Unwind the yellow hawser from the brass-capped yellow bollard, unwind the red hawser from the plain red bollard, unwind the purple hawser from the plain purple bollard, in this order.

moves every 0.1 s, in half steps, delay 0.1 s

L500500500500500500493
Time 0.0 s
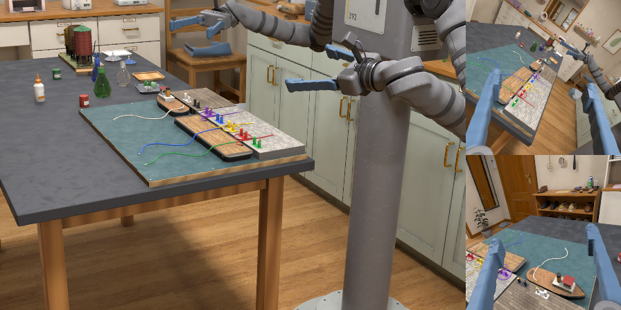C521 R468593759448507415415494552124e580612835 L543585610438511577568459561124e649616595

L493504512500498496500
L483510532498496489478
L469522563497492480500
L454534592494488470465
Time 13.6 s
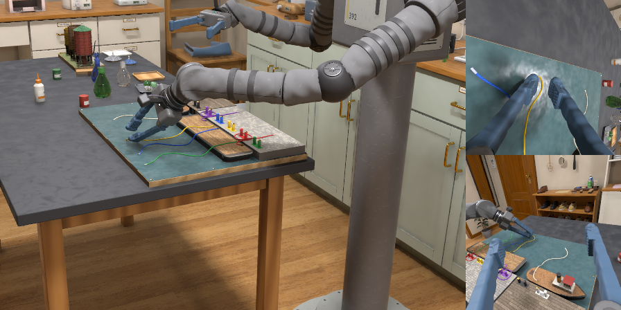C521 R468593759448507415415494552124e580612835 L435645664434566537472434569017e560596622

hold
hold
hold
hold
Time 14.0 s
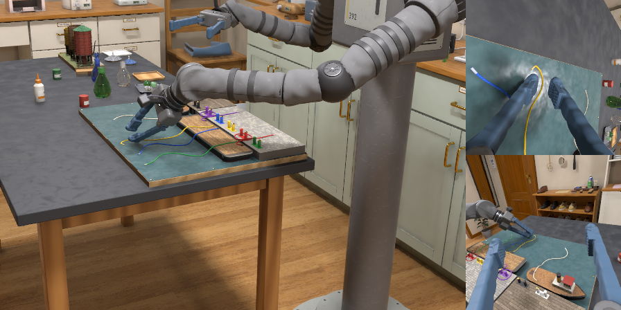C521 R468593759448507415415494552124e580612835 L435645664434566537472434570017e560596622

L502496501
L509478499
L522456498
L548430497500504500500
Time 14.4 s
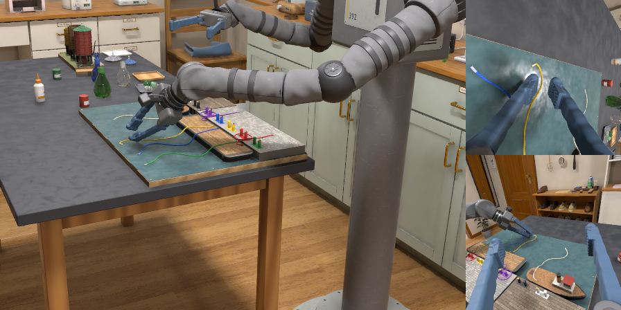C521 R468593759448507415415494552124e580612835 L437643664434566537472434569017e561596620

L575416499499508497500
L605420500498516495500
L627434500497520490500
L644454500497524490500
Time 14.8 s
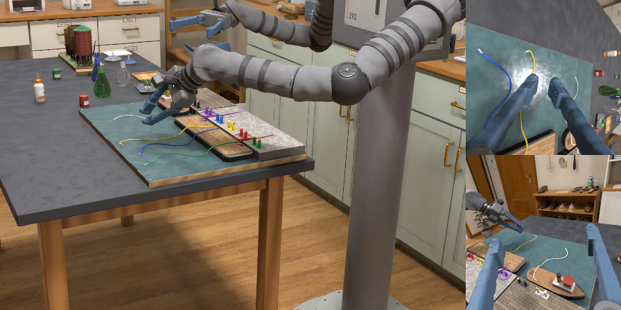C521 R468593759448507415415494552124e580612835 L450630663437567539475435572017e568594606

L652470501496526488500
L656484500496528488500
L656494500496528488500
L656504500498528489500
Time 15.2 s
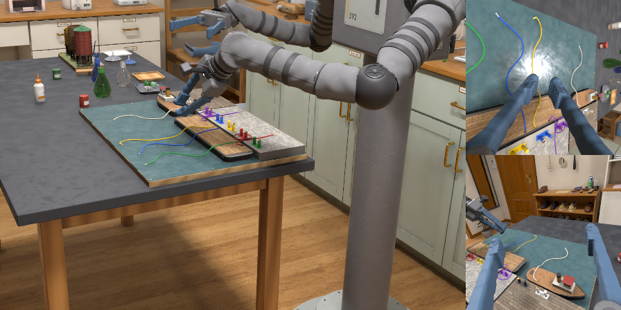C521 R468593759448507415415494552124e580612835 L473626663446571545481438576017e580592593

L656510500498526489500
L656516500496526488500
L655522500496526488500
L648532499497522490500
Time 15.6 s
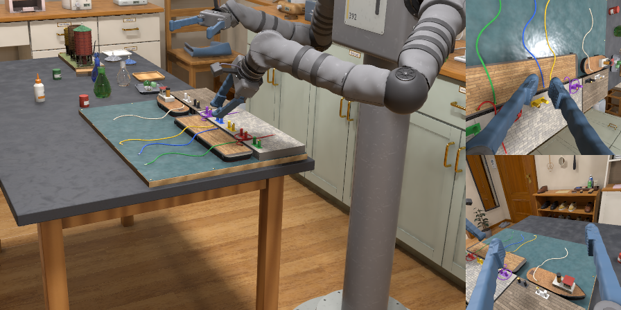C521 R469593759448507415415494552124e580612835 L497628662456575550488441580017e594590583

L636542497498516493500
L614548499500510496500
L588548500
L556534500
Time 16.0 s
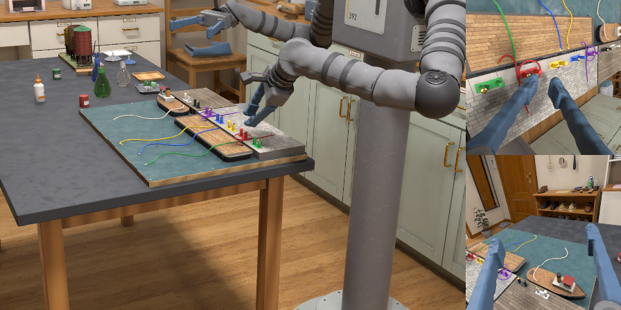C521 R469593759448507415415494552124e580612835 L516635662461576552492442581017e608591578

L528520500501502498500
hold
hold
hold
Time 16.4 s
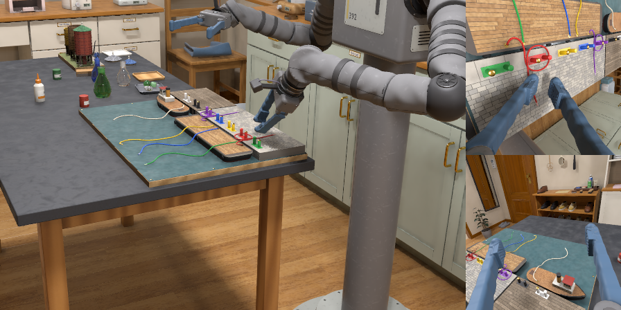C521 R468593759448507415415494552124e580612835 L520637662462577552493441581017e611592577

hold
L499510513
L499520525
L501526526
L502524518
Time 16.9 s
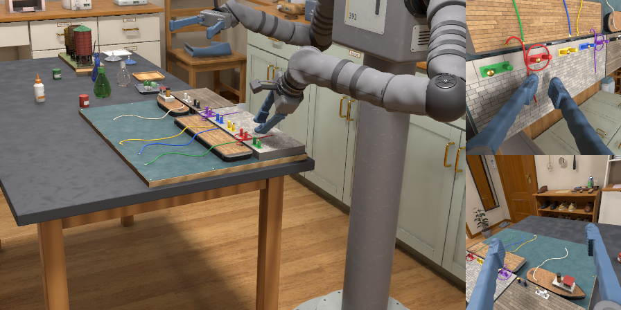C521 R468593759448507415415494552124e580612835 L520639664463577552493441581017e610594579

L505516508
L510510508
L527504515
L546502524
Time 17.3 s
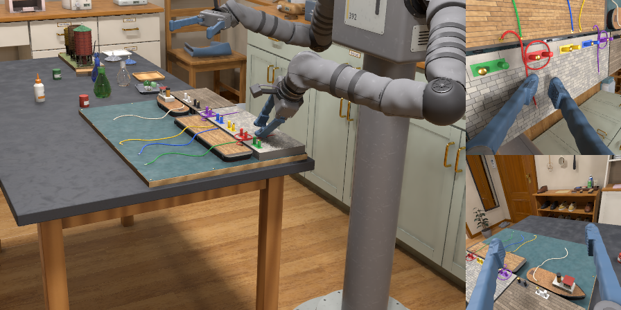C521 R468593759448507415415494552124e580612835 L521641665462577552493441581017e611595579

L562502533
L569502537
L561502532
L544502524
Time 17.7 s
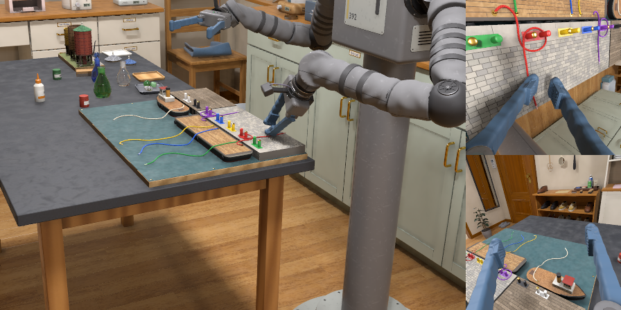C521 R468593759448507415415494552124e580612835 L530641670462577552493441581017e616596579

L527496513
L521492506
L550492492
L581494480
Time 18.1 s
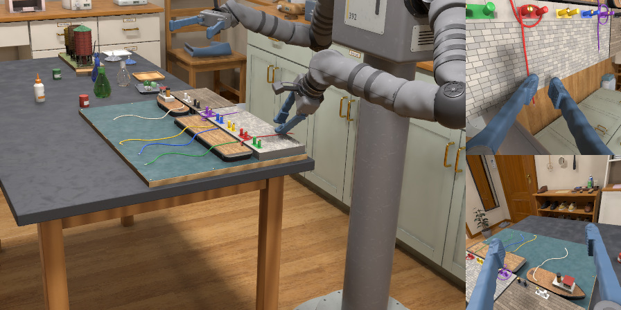C521 R468593759448507415415494552124e580612835 L535641672462577552493441581017e618596578

L580498477
hold
L521500495
hold
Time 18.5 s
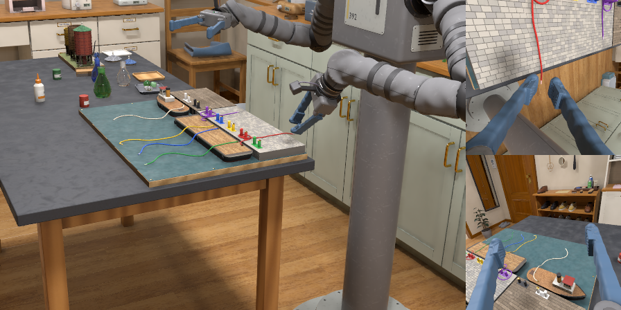C521 R468593759448507415415494552124e580612835 L545640669462577552492441581017e628593575

hold
hold
L493520512
L486538525
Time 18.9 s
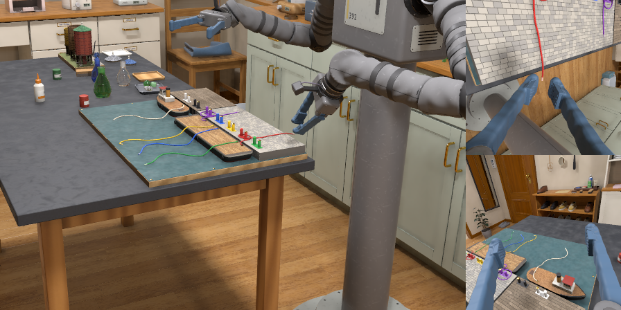C521 R469593759448507415415494552124e580612835 L546641669462577552493441581017e628593575

L484548530
L485542527
L492528516
hold
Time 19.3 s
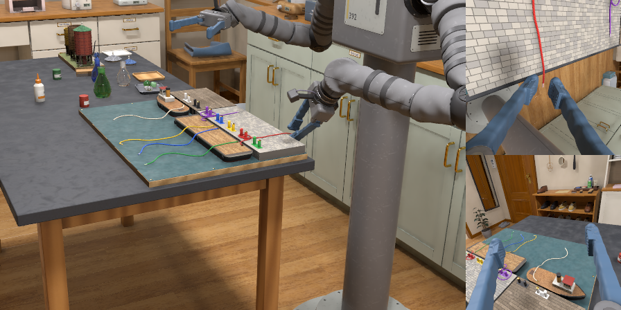C521 R468593759448507415415494552124e580612835 L543648673463577552493441581017e625599579

hold
L500502500500500500483
hold
L500500500
hold
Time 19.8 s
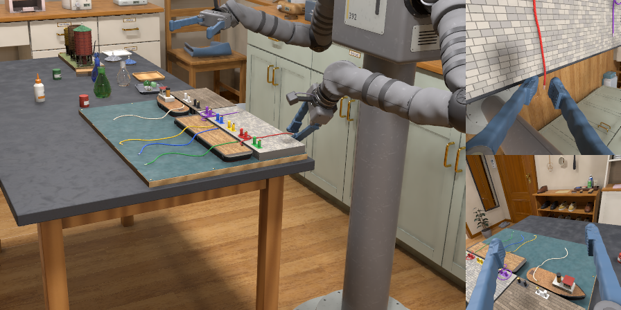C521 R468593759448507415415494552124e580612835 L543648674463577552493441581017e625599579

hold
hold
L500498500
L498486499
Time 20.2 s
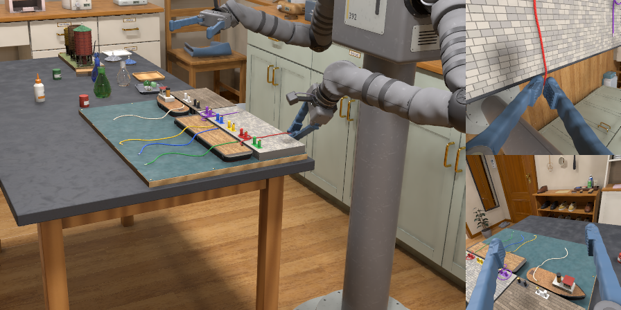C521 R468593759448507415415494552124e580612835 L543648674463577552493441581001e625599579

L496472499
L490454494
L482442491
L477444487
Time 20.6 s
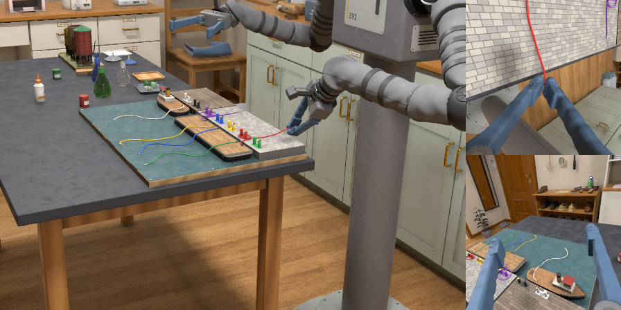C521 R468593759448507415415494552124e580612835 L542643673463577552492441581001e623597578

L475452488
L484470492
L491484496
hold
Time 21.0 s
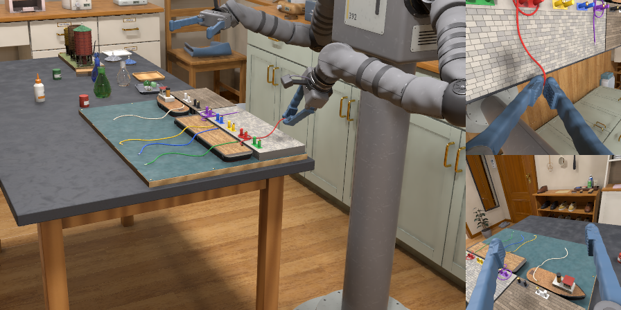C521 R468593759448507415415494552124e580612835 L539636672463577552493441581001e620595577

hold
hold
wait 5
L486486486e495484492
L470472471502500501500
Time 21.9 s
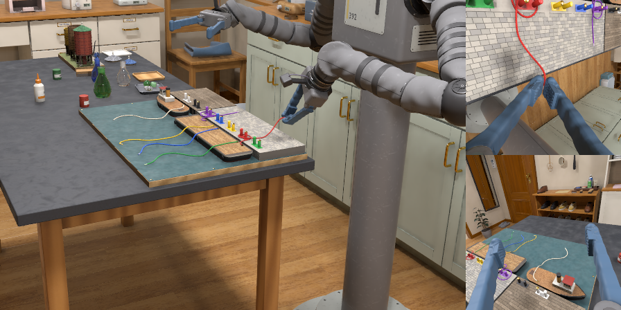C521 R468593759448507415415494552124e580612835 L539636671463577552493441581001e620594577

L445454447
L428442431503500503500
L410438422503500503500
L395438423
